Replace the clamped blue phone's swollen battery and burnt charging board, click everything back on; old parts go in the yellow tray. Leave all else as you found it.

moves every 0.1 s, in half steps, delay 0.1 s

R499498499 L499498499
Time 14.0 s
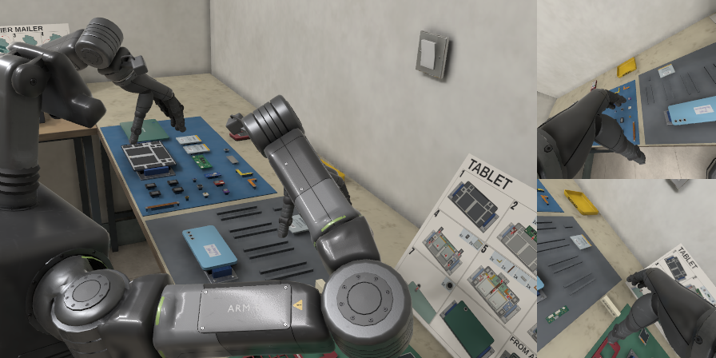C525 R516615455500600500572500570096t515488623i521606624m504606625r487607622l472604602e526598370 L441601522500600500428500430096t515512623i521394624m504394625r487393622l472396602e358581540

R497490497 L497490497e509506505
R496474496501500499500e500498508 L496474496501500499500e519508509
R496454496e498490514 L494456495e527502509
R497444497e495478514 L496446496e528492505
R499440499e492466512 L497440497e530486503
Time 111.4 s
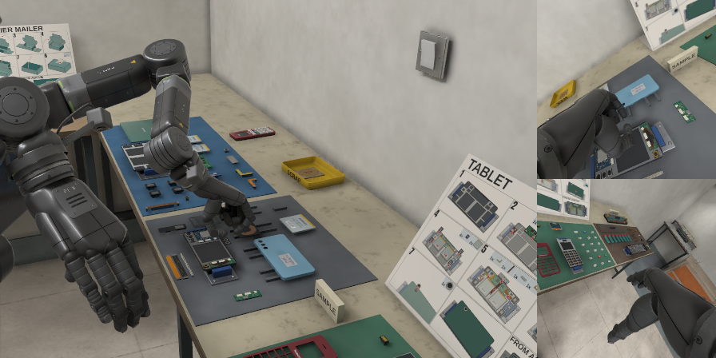C525 R450599380500600500581500442096t515488623i521606624m504606625r487607622l472604602e383584341 L480646488507599487409501459004t518467606i518439608m506457574r490460566l478461560e442575559

L488540475
L496526496
hold
hold
hold
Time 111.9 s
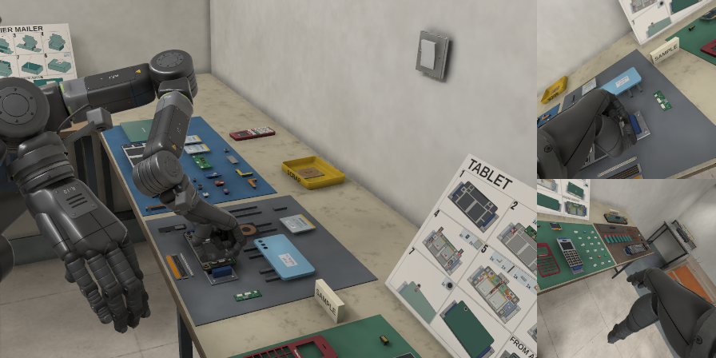C525 R451599380500600500581500442096t515488623i521606624m504606625r487607622l472604602e383583341 L476654481506599487408500460004t518467606i518439608m506457574r490460566l478461560e446579551

hold
L499498501
hold
L499498501
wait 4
L500500506
hold
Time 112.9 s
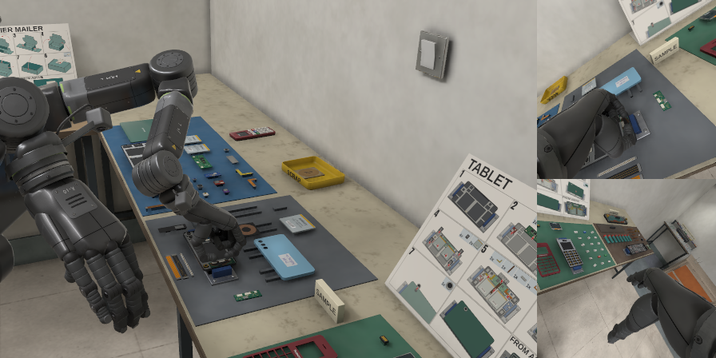C525 R450599380500600500581500442096t515488623i521606624m504606625r487607622l472604602e383584341 L476654481506599487408500460004t518467606i518439608m506457574r490460566l478461560e446579551

hold
hold
L496508504501500499500
L495516506
L496518504
L497514503
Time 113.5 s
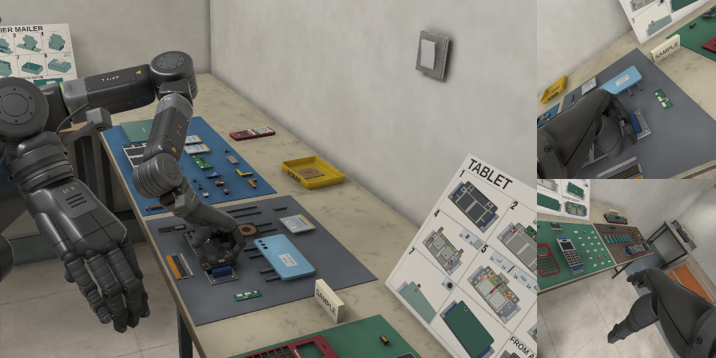C525 R450599380500600500581500442096t515488623i521606624m504606625r487607622l472604602e383584341 L476656482506599488408501460004t518467606i518439608m506457574r490460566l478461560e446580551

L499508501
hold
L500502503
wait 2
Lt500495500i501505500
hold
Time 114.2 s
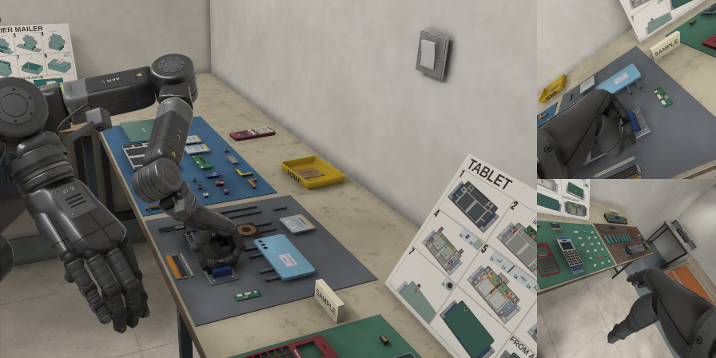C525 R450599380500600500581500442096t515488623i521606624m504606625r487607622l472604602e383584341 L476657482506599488408501460004t518467606i518439607m506457574r490460566l478461560e447581551

hold
L497502503t500503501i500504501
Li500504500
Lt500502500i499500500
Lt501494497i501505497m500500499r500500499l501500499
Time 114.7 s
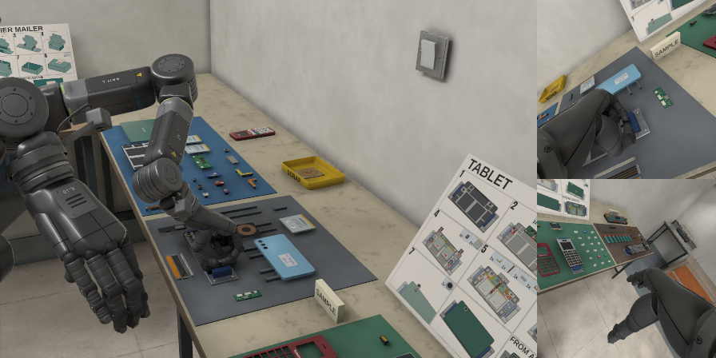C525 R451599380500600500581500442096t515488623i521606624m504606625r487607622l472604602e383584341 L477657482507599488408501460000t518466606i519445608m506457574r490460566l478461560e447581551

Lt502486493i503511492m500500497r500500497l501500497
Lt503482489i504516488
Lt502482489m500500497r500500497l501500497
Lt502481489i504518488m500500497r500500497l501500497
L497500503m500500497
L497498503m500500497r500500497l500500498
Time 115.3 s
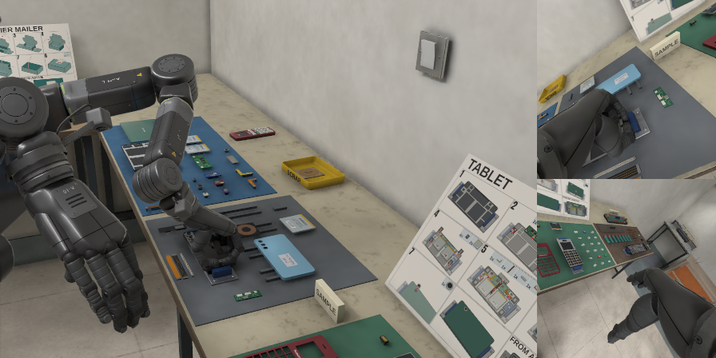C525 R450599380500600500581500442096t515488623i521606624m504606625r487607622l472604602e383584341 L476657482507599488408501460000t518464606i519445607m506456570r490460562l479461556e447582551

L497496503t502481488m500500497r500500497l500500498
L497494503
L497492503t502483489i504517488m500500497r499499498l500499498
L497488503t502482488m500500497
L497486503t502481487i504518486m500499498
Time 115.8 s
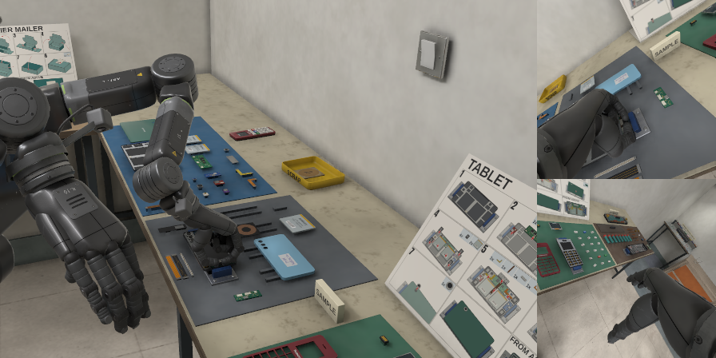C525 R451599380500600500581501442096t515488623i521606624m504606625r487607622l472604602e383584341 L476657482506599488408501460000t518464607i519445608m506456566r491460558l479461553e447581551

L497488503t502483488i504516488m500499498r500499499l500499499
L499488501t502487492i503513492r500499498
L500486500t501491495i502509495m500499498l500499499
L500482500m500499499r500499499l500499499
L499484501r500498499
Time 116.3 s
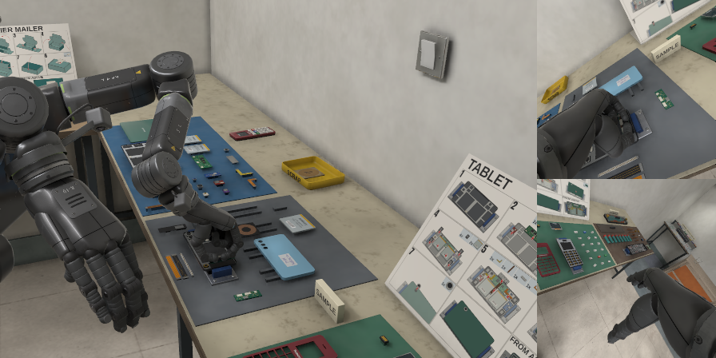C525 R450599380500600500581500442096t515488623i521606624m504606625r487607622l472604602e383584341 L476654482506599488408501460000t517464607i519445608m506455562r490459556l478459551e446580552

Lm500500501
hold
hold
L503478511e493482507
L512458525t501492495i500507495
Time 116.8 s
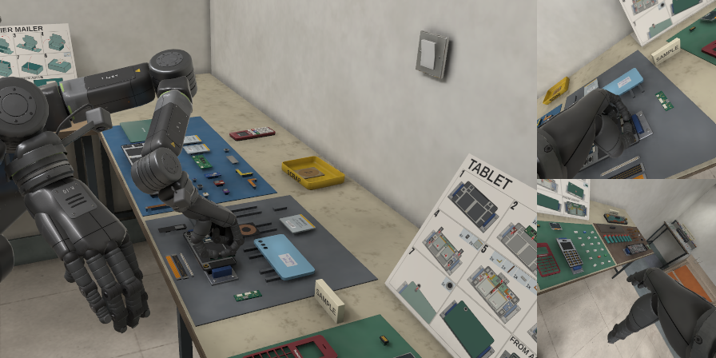C525 R450599380500600500581500442096t515488623i521606624m504606625r487607622l472604602e383584341 L476652482506599488408501460000t518464607i521445608m506455563r490457555l478458550e446579552

L526456554t501493496
L540472581500498500500i500506496
L550488596t501493496e463504578
L553496599500498500500e460504575
L552498600500498500500e459508571
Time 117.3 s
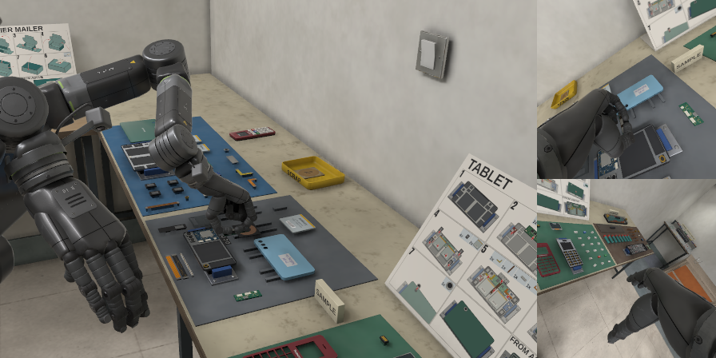C525 R450598380500600500581500442096t515488623i521606624m504606625r487607622l472604602e383584341 L484645496506599488409501459000t518465607i520445608m506455563r490457555l478458550e440576565

L552498600e460514564
L552498600500498497500t501494496e461514557
L553498601500496497500e462512549
L552496600i500505497
L552498597500498500500t501493496i500506496
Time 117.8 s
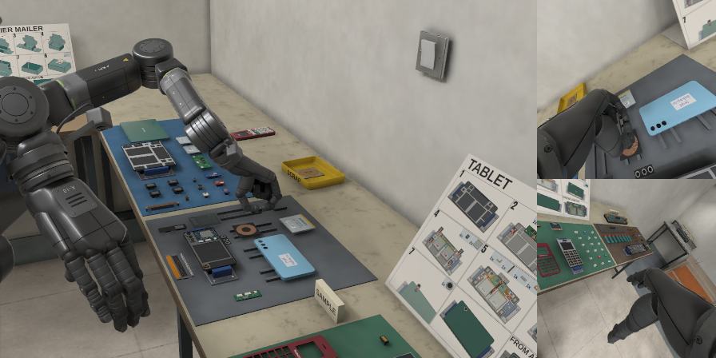C525 R450598380500600500581500442096t515488623i521606624m504606625r487607622l472604602e383584341 L497645520507599488409501458000t518465606i520446608m506455563r490457555l478458550e430578581

L553496599500498500500
L552498597e481512523
L552498597501498499500e485506516
L552496600501496499500t500493497i501505497e490504510
L552496600t500492496i501507496
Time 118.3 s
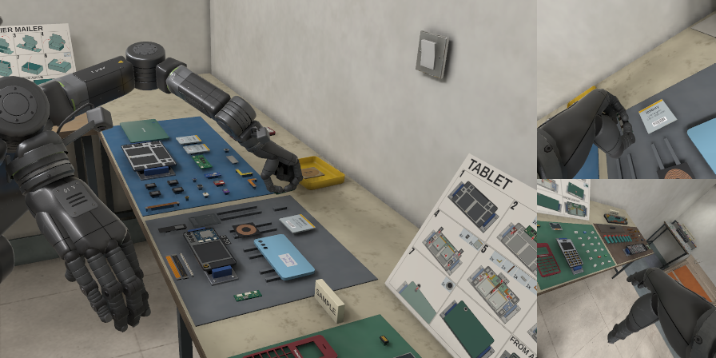C525 R451598380500600500581500442096t515488623i521606624m504606625r487607622l472604602e383584341 L511645545507599488410501456000t518465606i519445608m506455563r490457555l478458550e424582588

L552498597t500493496i501506496
L552498597499498499500t501491496i502507496
L552496597t501493496i501506496
L552496597501498499500t501491496i501507496e522510482
L552498597t501490495i501509495
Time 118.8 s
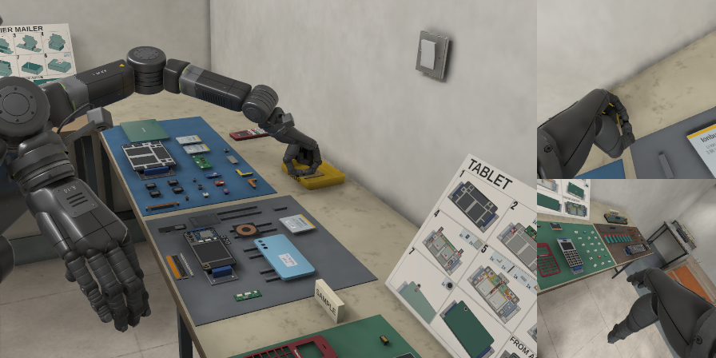C525 R451599380500600500581500442096t515488623i521606624m504606625r487607622l472604602e383584341 L524645570507599487411500454000t518465606i519445608m506455563r490457555l478458550e424585588

L549508592501496499500t501489494i502510494
L543520583t501487493i502511493
L529532557t502486492i503512492
L515534531
L505522510t501485491i501514491
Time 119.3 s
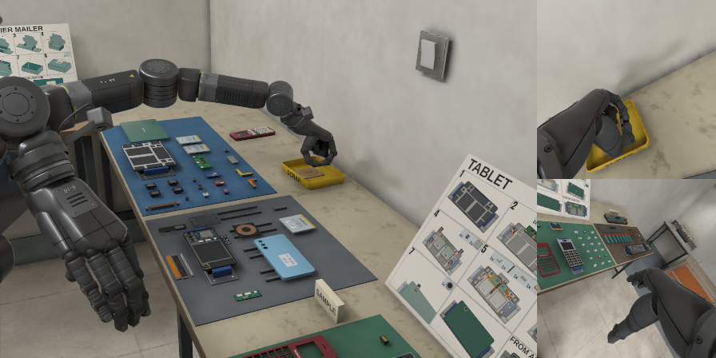C525 R451599380500600500581500442096t515488623i521606624m504606625r487607622l472604602e383584341 L536649591507599488412500453000t518464606i520445608m506455563r490457555l478458550e432592580

L499506501t501489494i502510494
Lt500493496i501507496
hold
hold
hold
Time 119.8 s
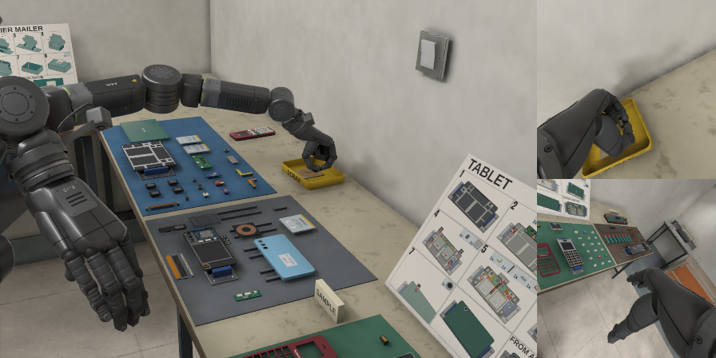C525 R450598380500600500581500442096t515488623i521606624m504606625r487607622l472604602e383584341 L536653592507599488412501453000t518465607i519445608m506455563r490457555l478458550e433594579

L499498499
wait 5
L497496497
hold
hold
hold
L498518496
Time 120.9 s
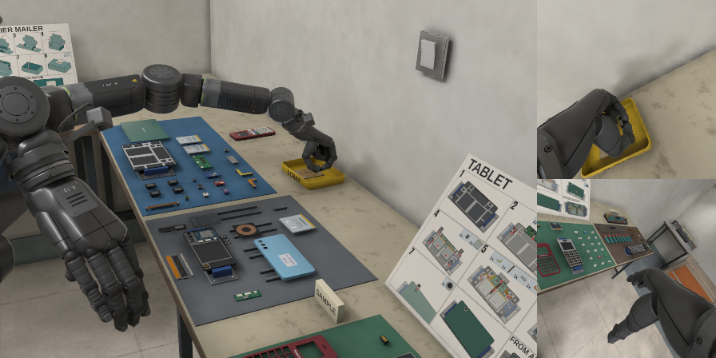C525 R451598380500600500581500442096t515488623i521606624m504606625r487607622l472604602e383584341 L536653592507599488412501453000t518465607i519445608m506455563r490457555l478458550e433594579

L498538496
L498544496
L500536497
L500520497
hold
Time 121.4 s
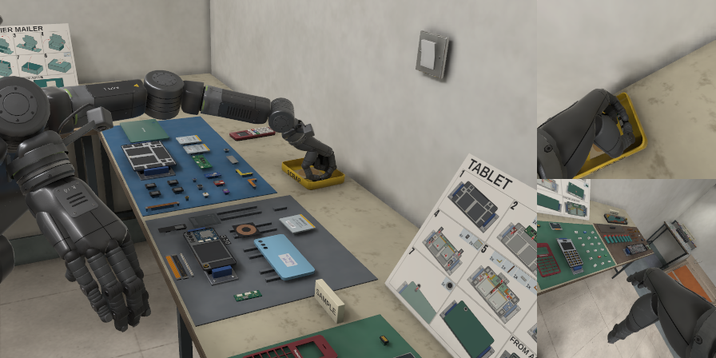C525 R451599380500600500581500442096t515488623i521606624m504606625r487607622l472604602e383584341 L537660591507599488412501453000t518465607i519445608m506455563r490457555l478458550e434598578

L497496500
hold
hold
Lt500496498i501504498
Lt501500500i500501500
Lt500501500i500499500
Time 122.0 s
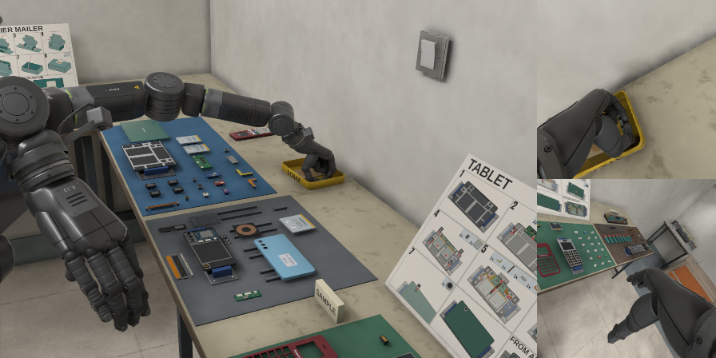C525 R451598380500600500581500442096t515488623i521606624m504606625r487607622l472604602e383584341 L537662591507599488412501453000t518465607i519445608m506455563r490457555l478458550e434598578

Lt500502500i500498500
Lt500503500i500497500
Lt499503500i499494500m500501505r500500503l500501501
Lt499501500m500501506r500501504l501502505
Lm500500506r500502507l500502504
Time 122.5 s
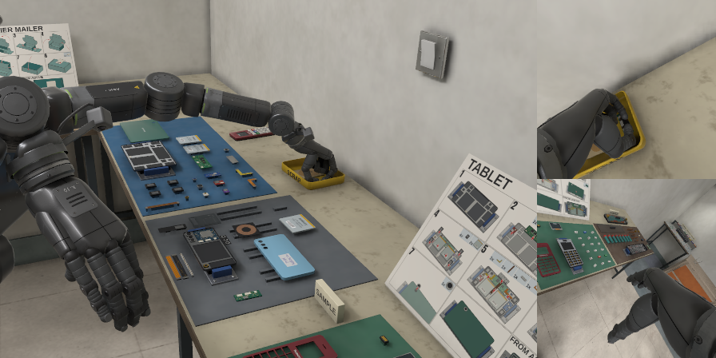C525 R451598380500600500581500442096t515488623i521606624m504606625r487607622l472604602e383584341 L537662591507599488412501453004t518468607i518441608m506456565r490457557l478459551e434598578

Lm500500506r500501503l501501506
Lm500501505r500503504
L497494500r500502503l501500504
L497490500m500500502r500501504l500500502
L497482500r500500502
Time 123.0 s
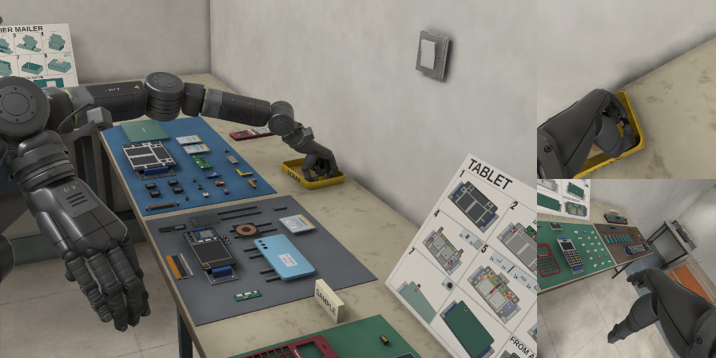C525 R451598380500600500581500442096t515488623i521606624m504606625r487607622l472604602e383584341 L537661591507599488412501453005t517468607i518438608m507457573r490461564l479461558e434598578

L499470499l500500501
L499456499r500499501e497474503
L499444499
L499450499
L497470497
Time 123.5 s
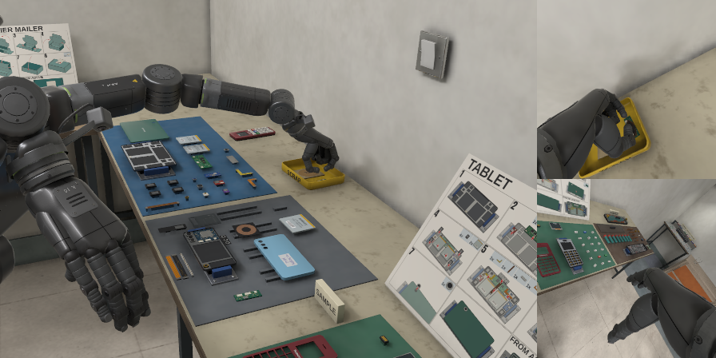C525 R451599380500600500581500442096t515488623i521606624m504606625r487607622l472604602e383584341 L537652591508599488412501453005t517468607i518438608m507456574r490460566l479461560e433594579

hold
L497498500
hold
L497498494t500503500i500498500
L489498473500506500500t500506501i499494500
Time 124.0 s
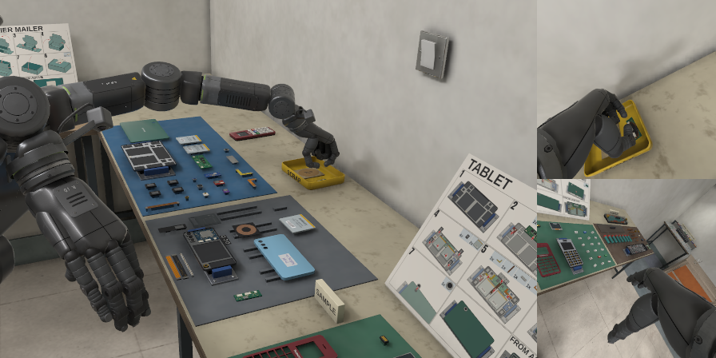C525 R451598380500600500581500442096t515488623i521606624m504606625r487607622l472604602e383584341 L537650591507599488412501453005t517468607i518438608m507456574r490460566l479461560e433592579

L480498448500514500500
L469496422501526499500t500504499
L464496401501536499500i500499499e471482528
L461498392503542500500e478486521
L461498390501542501500e485492513
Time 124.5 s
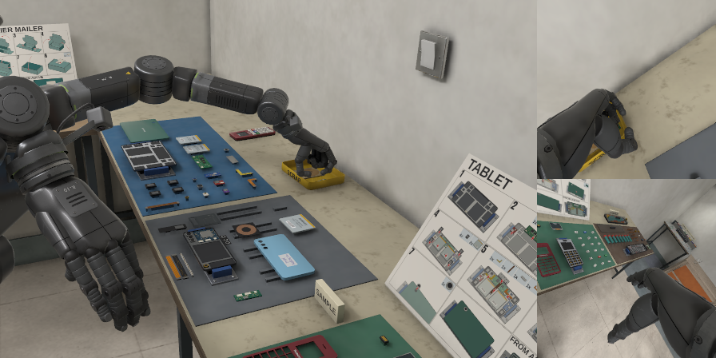C525 R450598380500600500581500442096t515488623i521606624m504606625r487607622l472604602e383584341 L531650574506599488404502471014t517474606i517433608m507456574r490460566l479461560e428590585

L461498390500542500500e492496509
L461498390500542500500e497496503
L459498391500542500500e500498500
L459498391500542500500e504498496
L459500388501542501500e510498490
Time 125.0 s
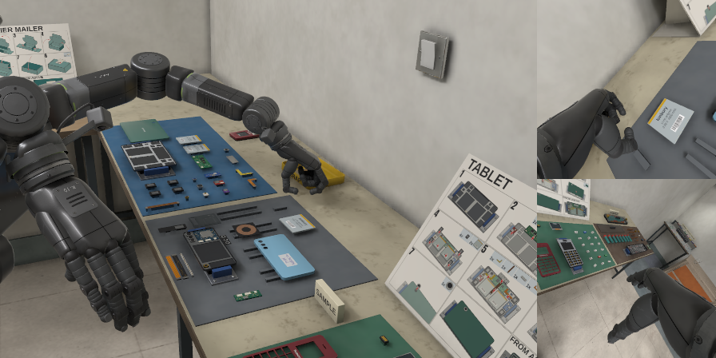C525 R451599380500600500581500442096t515488623i521606624m504606625r487607622l472604602e383584341 L521651547501599488400502506014t517474606i517433607m507456574r490460566l479461560e426588587

L461498390501542501500e515496484
L461498390500542500500e518498481
L459498391500542500500
L459500391500542500500
L459500391500542500500
